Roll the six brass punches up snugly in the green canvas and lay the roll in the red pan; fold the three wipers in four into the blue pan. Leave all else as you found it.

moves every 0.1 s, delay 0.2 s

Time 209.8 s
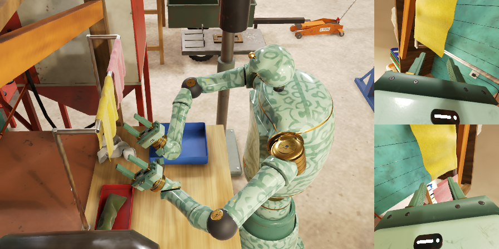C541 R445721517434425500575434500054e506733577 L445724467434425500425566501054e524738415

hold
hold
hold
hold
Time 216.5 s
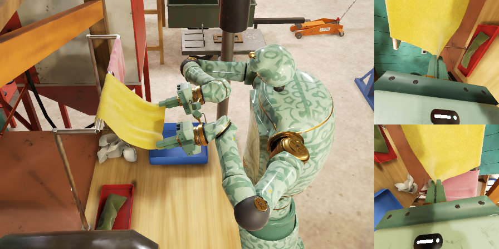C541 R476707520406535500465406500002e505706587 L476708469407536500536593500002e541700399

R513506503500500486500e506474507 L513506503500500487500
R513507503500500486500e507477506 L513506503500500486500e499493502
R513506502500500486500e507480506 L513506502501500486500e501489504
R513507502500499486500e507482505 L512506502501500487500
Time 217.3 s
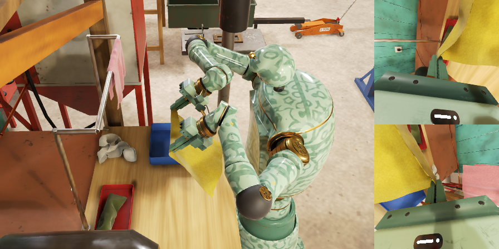C541 R488715522428569500431428500002e511687592 L488715471428569501569572500002e542691401

R511514502500500491500 L512514502500500491500
R512515502500500491500 L512515502500500491500
R512516502500500492500 L512517502500500491500
R511516502500500492500 L511516502500500492500
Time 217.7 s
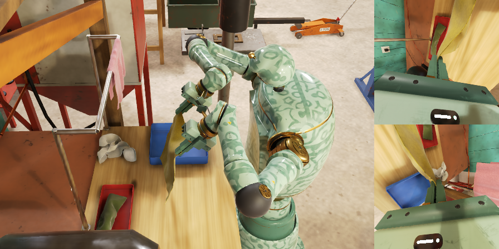C541 R493720523436577500423436501002e511688593 L492721472436577500577564499002e541691401

R507510501500500494500 L507510501500500495500
hold
R501500500 L501500500
hold
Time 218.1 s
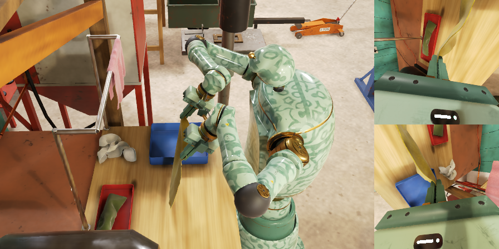C541 R495725523443582500418443501002e510689593 L495725472442582500582558499002e541691402

hold
hold
R500500500
R499500500
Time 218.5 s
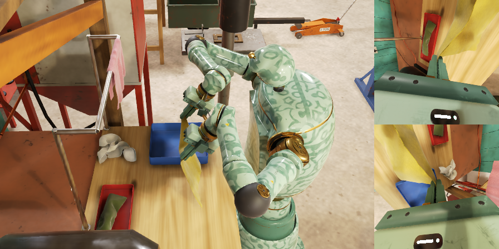C541 R496725523443582500418443501002e510689593 L495725472442582500582558499002e541691402

hold
hold
hold
hold
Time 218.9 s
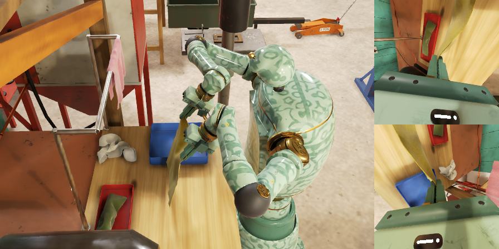C541 R495725523443582500418443501002e510690593 L495725472442582500582558499002e541691402

hold
hold
hold
hold
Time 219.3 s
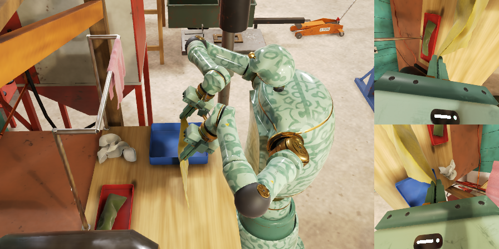C541 R495725523443582500418443501002e510690593 L495725472442582500582558499002e541691402

hold
hold
hold
hold
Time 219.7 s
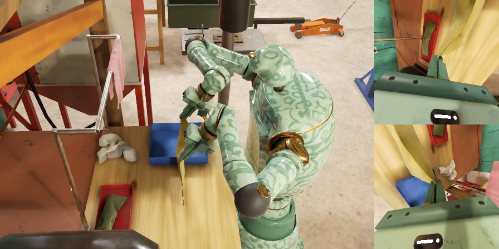C541 R495725523443582500418443501002e510690593 L495725472442582500582558499002e541691402

hold
hold
hold
hold
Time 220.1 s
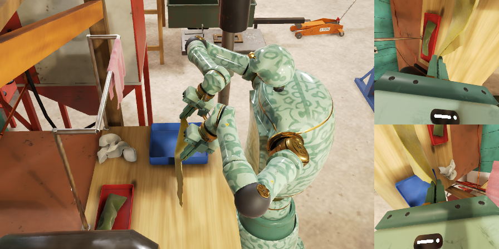C541 R495725523443582500418443501002e510690593 L495725472442582500582558499002e541691402

hold
hold
hold
hold
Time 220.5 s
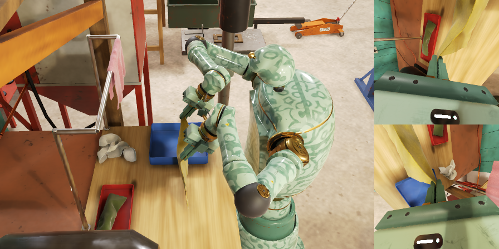C541 R495725523443582500418443501002e510690593 L495725472442582500582558499002e541691402

hold
hold
hold
hold
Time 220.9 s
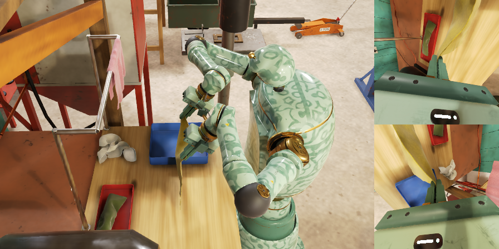C541 R495725523443582500418443501002e510690593 L495725472442582500582558499002e541691402

hold
hold
hold
hold
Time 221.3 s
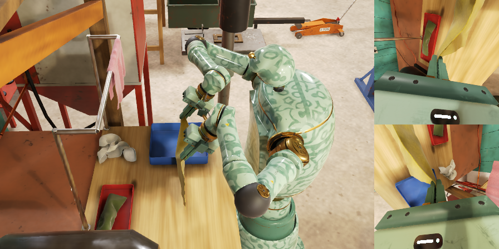C541 R495725523443582500418443501002e510690593 L495725472442582500582558499002e541691402

hold
hold
hold
hold
